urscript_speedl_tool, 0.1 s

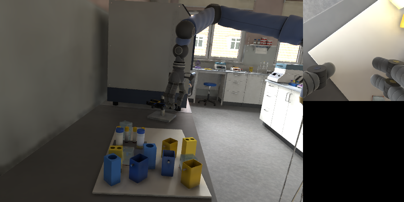R 137 260 1054, -1 100 0, -60 0 -80, 58, tips 0 -41 176, 15 39 178, -15 39 177. Base. Camera 463, 2 24 97, 100 -7 0

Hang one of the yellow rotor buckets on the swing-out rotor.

speedl(in_tool([0.154, 0.222, 0.007, 0.02, -0.02, -0.86]), a=5)
rq_move(158)
set_thumb([0.000, 0.000, 0.000])
set_index([0.000, 0.000, 0.000])
set_middle([0.000, 0.000, 0.000])
set_base([0.000, 0.000, 0.00])
